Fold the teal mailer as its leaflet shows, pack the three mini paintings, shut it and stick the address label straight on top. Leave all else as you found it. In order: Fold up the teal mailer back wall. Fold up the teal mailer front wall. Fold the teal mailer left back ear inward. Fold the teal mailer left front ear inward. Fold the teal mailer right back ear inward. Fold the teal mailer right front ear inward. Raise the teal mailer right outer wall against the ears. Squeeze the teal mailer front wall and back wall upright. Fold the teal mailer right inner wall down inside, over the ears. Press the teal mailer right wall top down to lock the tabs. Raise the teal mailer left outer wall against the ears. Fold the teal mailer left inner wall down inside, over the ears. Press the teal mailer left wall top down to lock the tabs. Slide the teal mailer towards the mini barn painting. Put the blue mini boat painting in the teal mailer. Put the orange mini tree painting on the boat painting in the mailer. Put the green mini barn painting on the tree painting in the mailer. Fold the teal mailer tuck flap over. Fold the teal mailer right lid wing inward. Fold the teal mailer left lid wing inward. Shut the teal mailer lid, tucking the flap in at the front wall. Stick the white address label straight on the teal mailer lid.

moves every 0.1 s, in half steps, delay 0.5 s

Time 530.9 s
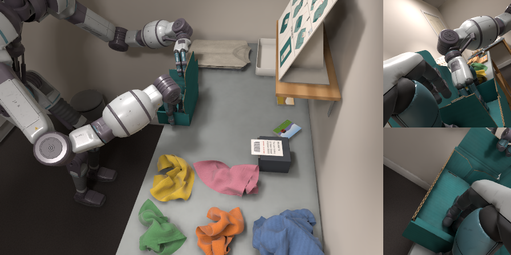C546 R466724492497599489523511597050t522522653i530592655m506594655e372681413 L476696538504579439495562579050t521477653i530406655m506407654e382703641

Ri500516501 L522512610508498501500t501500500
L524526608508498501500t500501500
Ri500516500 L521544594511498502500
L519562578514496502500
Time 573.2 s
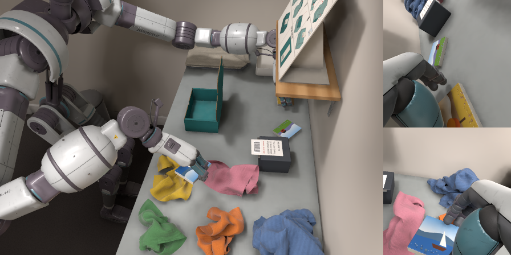C546 R488687395518596520583496444065t521515653i530596654m506604655e358655339 L596720519537593495514500599119t521512652i530371654m506371654e480675586

R487502561500458500500
R488502565500458500500
R490502571503458500500
R491506576503462500500
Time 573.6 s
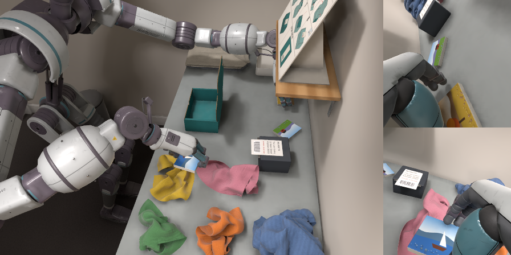C546 R485687405511596525595497471065t521515653i530596654m506604655e356651337 L596720519537593495514500599119t521512652i530371654m506371654e480675586

R498510586503468500500
R507514596501474502500
R517520606500484500500
R523524611500492500500
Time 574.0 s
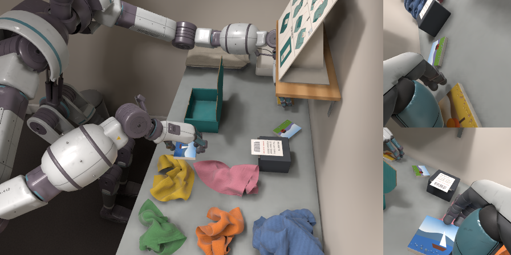C546 R482687417504596526600497499065t521515653i530596654m506604655e360653338 L596720519537593495514500599119t521512652i530371654m506371654e480675586

R527526613500500500500
R530524614500506500500
R532522613500512500500
R532518610502518499500
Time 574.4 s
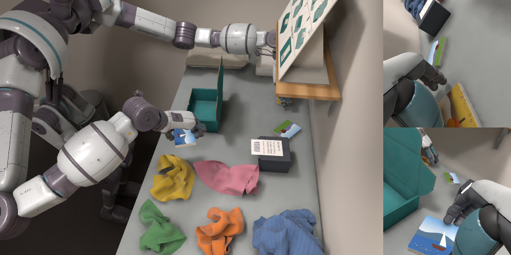C546 R481689434497596528598497522065t521515653i530596654m506604655e369663342 L596720519537593495514500599119t521512652i530371654m506371654e480675586

R530514599502526499500
R527512589499532498500e568560594
R523510580499536498500e563554595
R524512574499536498500e557550597
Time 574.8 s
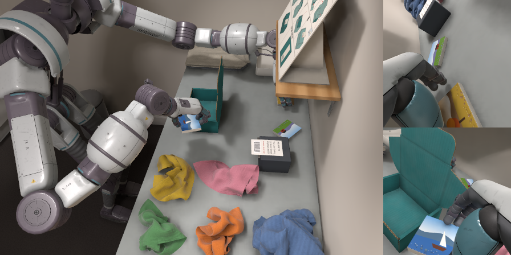C546 R486694456496596527597497524065t521515653i530596654m506604655e387681356 L596720519537593495514500599119t521512652i530371654m506371654e480675586

R524518574499532498500e550546597
R528522576499522498500
R524524564500512500500
R519522548
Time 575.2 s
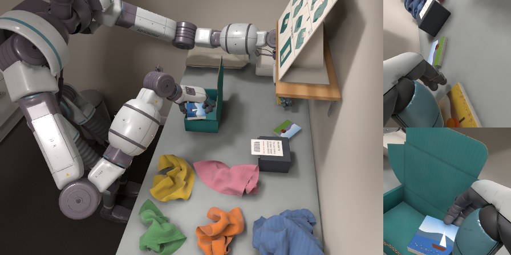C546 R492697477500596528600497508065t521515653i530597654m506604655e402695375 L596720519537593495514500599119t521512652i530371654m506371654e480675586

R512512523
hold
R500500500
hold
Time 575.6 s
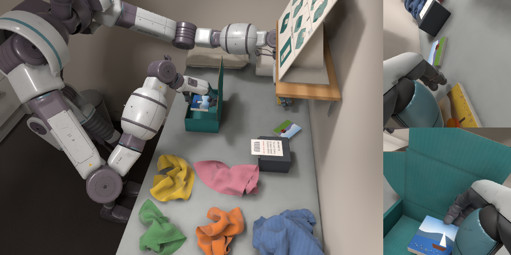C546 R497700492507596527599497486065t521515653i530597654m506604655e413704394 L596720519537593495514500599119t521512652i530371654m506371654e480675586

hold
hold
hold
hold
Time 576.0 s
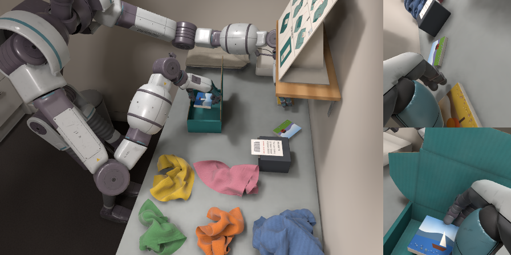C546 R500703498507596527599497484065t521515653i530596654m506604655e416706400 L596720519537593495514500599119t521512652i530371654m506371654e480675586

hold
Rt500512499
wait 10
R500502500
R502506499500498500500
R503514498500494500500
R505524496500492500500
R505540496500494500500e481500484
R503556498500496500500e474504484
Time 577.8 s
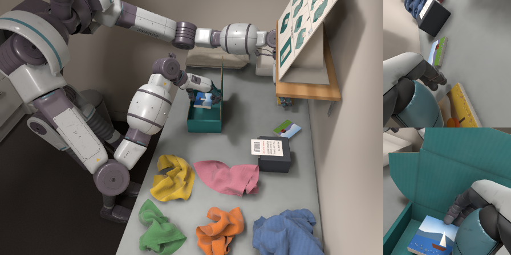C546 R500703498507596527599497485065t521515653i530597654m506604655e415706400 L596720519537593495514500599119t521512652i530371654m506371654e480675586

R502566499
R500568500
R499558498
R499546498i499498500m501491498
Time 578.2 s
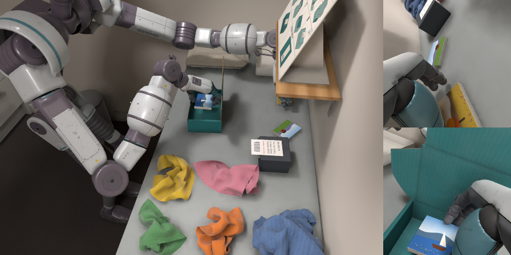C546 R500706498506596527599497488065t521515653i530597654m506604655e414706399 L596720519537593495514500599119t521512652i530371654m506371654e480675586

R499530498
R500518500t500509500m501493499
Rt500503500i500499500m500498500
R500512500t500499500i501500500m500501500
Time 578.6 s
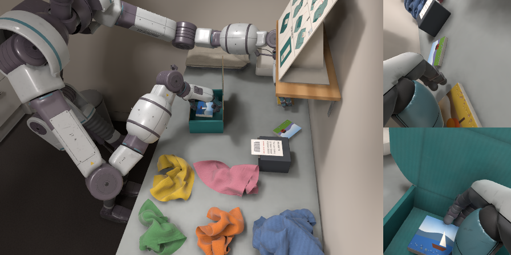C546 R501718498506596527599497490065t522515653i530597654m506604655e408708397 L596720519537593495514500599119t521512652i530371654m506371654e480675586

Ri500501500
Ri500502500m499502500
Rt500499499m499502500
Rt500497499i500505500m499504500
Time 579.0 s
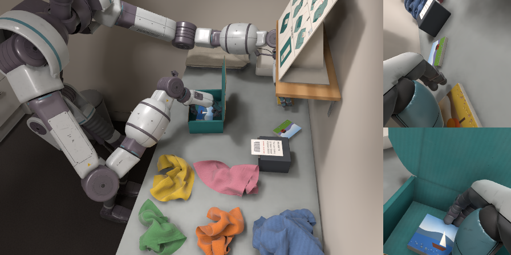C546 R501723498506596528599496490065t522515653i529597654m506604654e405709397 L596720519537593495514500599119t521512652i530371654m506371654e480675586

Rt500492500i500512501m500508500
Rt499491500i500515501m500509500
Rt499490500i500516501m500509499
Rt499491499i500510500m499506499
Rt499491499i500499500
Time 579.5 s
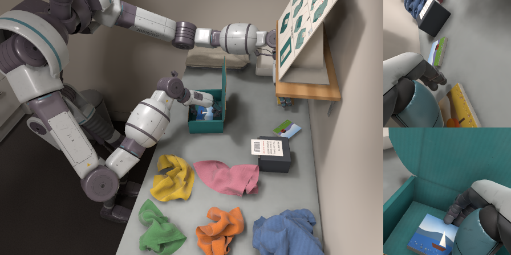C546 R501723498507596528599496490067t522514653i530597653m506605655e405709397 L596720519537593495514500599119t521512652i530371654m506371654e480675586

Rt499490499i500495500m499506500
hold
Rt500489499m499507500
Rt500489499
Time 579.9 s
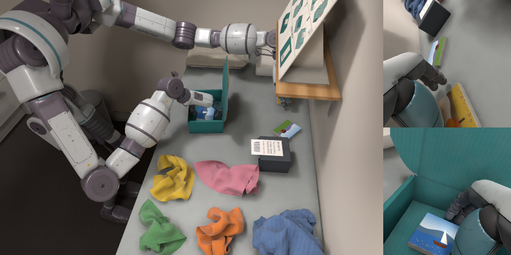C546 R501724498507596527599496490079t522511654i530611654m506610655e405710397 L596720519537593495514500599119t521512652i530371654m506371654e480675586

Rt500489499
Rt500488499
Rm498508500
Rt500487499
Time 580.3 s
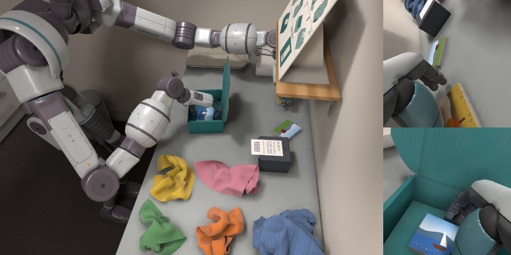C546 R501724498507596527599496490079t521510653i530609654m506610654e405710397 L596720519537593495514500599119t521512652i530371654m506371654e480675586

hold
Rt501487498
Rt501487498m499509500
Rm499506500
Rt500494499i500498500m500501500
Rt500501500i500495500m500499500
Rt501506500i500493500m500497500
Rt501508500m500495500
Rt500505500i500495500m500494500
Rt500502500
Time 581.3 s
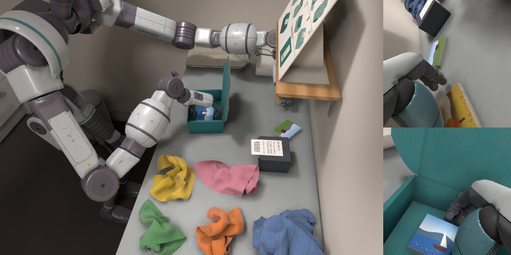C546 R501724498507596527599496490079t521510653i530609654m506610654e405709397 L596720519537593495514500599119t521512652i530371654m506371654e480675586

hold
Rt499500500i500497500
Rm499499500
Rt500499500i500498500
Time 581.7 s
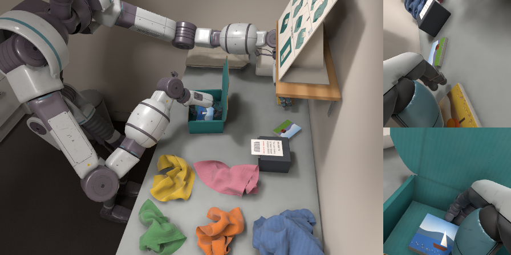C546 R501724498507596527599496490072t522514653i530604654m506608654e405710397 L596720519537593495514500599119t521512652i530371654m506371654e480675586

hold
hold
Rt500499500
hold
Rt500498500
Ri500499500
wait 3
Rm500499500
hold
hold
L503506500
L506510501
L507514500
L506512498
L503512498
L502512499
L501514502
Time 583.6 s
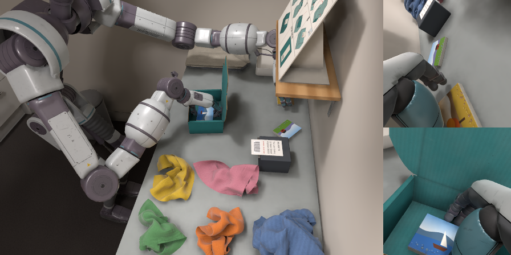C546 R501724498507596527599496490072t522513654i530604654m506606654e405710397 L596720519537593495514500599119t521512652i530371654m506371654e480675586

L501514502
L500514500
L502514499
R500500500500500500500 L500500500
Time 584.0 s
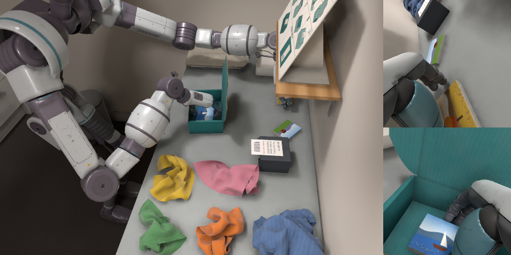C546 R501724498507596527599496490072t522513654i530604654m506606654e405710397 L597723519537593495515500599119t521512652i530371654m506371654e481675584

hold
hold
Li500501500
hold
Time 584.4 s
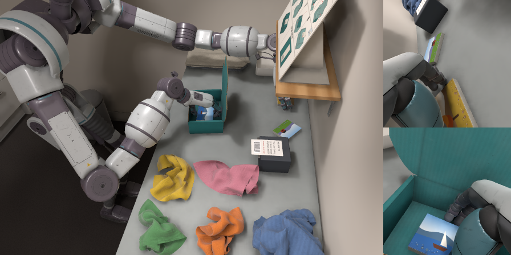C546 R501724498507596527599496490072t522513654i530604654m506606654e405710397 L597725519537593494514500599119t521512652i530371654m506371654e481675584

hold
L502502499t500493501i500506501m500503500
Lt500490501i500509501m500506500
Lt500488501i500512501m500509500
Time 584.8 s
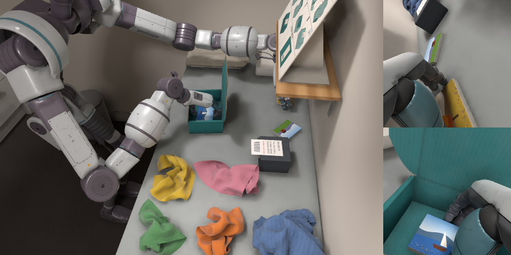C546 R501724498507596527599495490072t522512654i530604654m506605655e405710397 L597725519536593494515500599119t521512652i530371654m506371654e480676584

Lt500489500i500513500m500511500
Lt500495500i500507500m500511500
Lt500499500i501502501m500505500
Lt500496500i501505501m500500501
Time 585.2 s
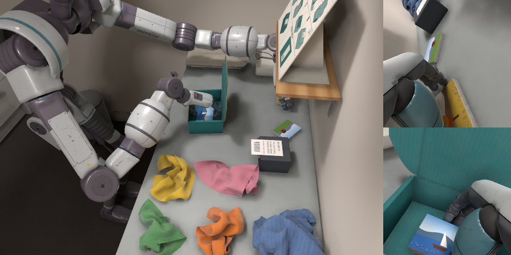C546 R501724498507596527599495490072t522512654i530604654m506605655e405710397 L597725519537593494514500599119t521511652i530372654m506372654e481675584

Lt500490500i501508501m500500501
Lt500486501i500511501m500502500
Lt500485501i500512502m500504500
hold
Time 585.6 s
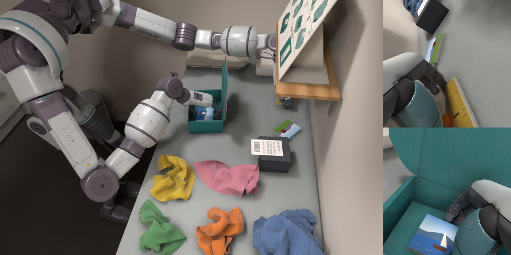C546 R501724498507596527599495489072t522512654i530604654m506605655e405710397 L597724519537593494515501599096t521499653i529382654m506383654e481675584

Li500512501
L501504502
L501500502
L501494502
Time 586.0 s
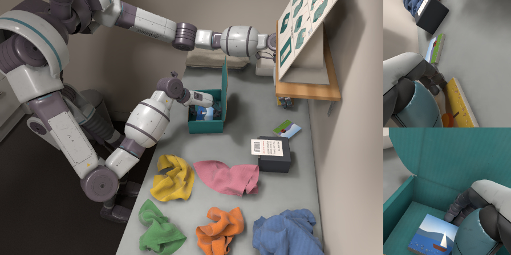C546 R501724498507596527599495489072t522512654i530604654m506605655e405710397 L597724519537593494514501599094t521497653i529382654m506383655e481675584

L500486500
L500480500
L500480500
L500484500
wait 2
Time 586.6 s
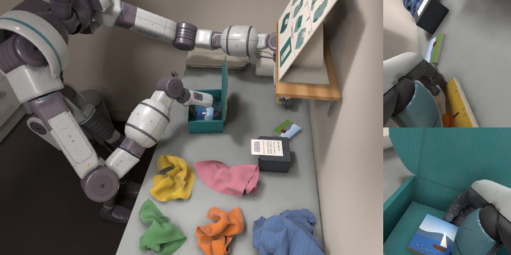C546 R501724498507596527599495489072t522512654i530604654m506605655e405710397 L597724519537593494514500599093t521497653i530382654m505385655e481675584

hold
R499486498 L487496509
R499464496 L474488521t502486501i499512501
R498432494 L452478542
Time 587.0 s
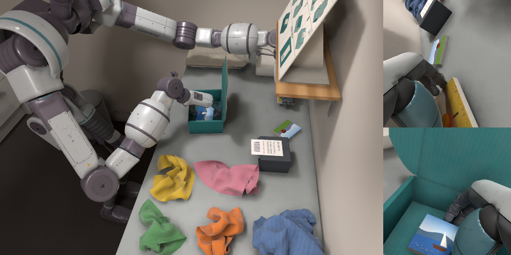C546 R501724498507596527599495489072t522512654i530604654m506605655e405710397 L597720519537593495514500599093t521497653i530382654m505385655e481674585

R493410490500498500500e539476492 L435466557
R486404483500492500500e538468478 L420464567
R480414472498484501500e526462461 L414460569
R469436463498474501500t500494501i500506502m500506501e506460444 L413462570498498501500
R462450454497466500500t500484501i500515502m500516501 L415462574
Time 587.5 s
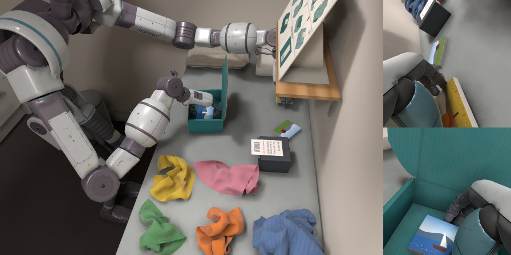C546 R501721497507596527599495489072t521512654i530603654m506605655e406709397 L595719521537593495515500599093t521497653i530382654m505385655e479675588

R458466442497464500500t500480499i500523499m500522500 L416470578500498503500
R463470428497464500500t500483497i500515498m500518499 L419470583
R470482411494468499500i500511498 L421476586500498503500
R477486396492472499500t500495499 L421478586
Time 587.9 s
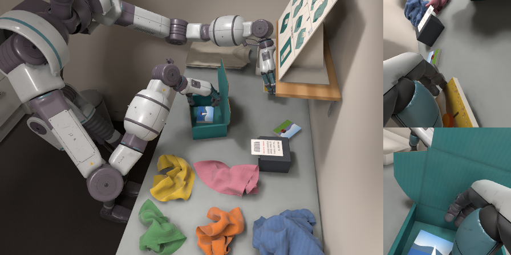C546 R498704494506596527600495495072t521511654i530603654m506605654e412704393 L580712533537593495514500599093t521497653i530382654m505386655e468679606

R480492386492478499500 L417482577500498500500e419464590
R486492385492484499500 L410482563500498500500
R499496385492494499500 L399484541
R512498390490504497500e446438443 L392484524500498503500
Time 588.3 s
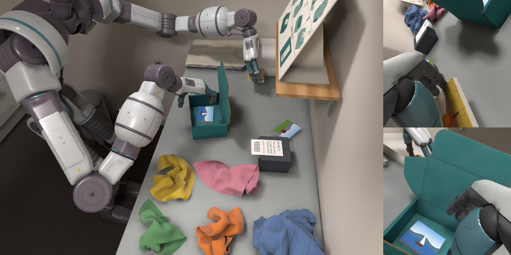C546 R491695483501597526598494518113t521492653i530624655m506626655e407695377 L563705547537593495513500599093t521497653i530382654m505386655e454678625

R529502403492504499500 L395488512500496503500
R541502416492500499500 L399488506
R561502434492490499500 L401488500
R582506453489482498500 L400490488498498501500
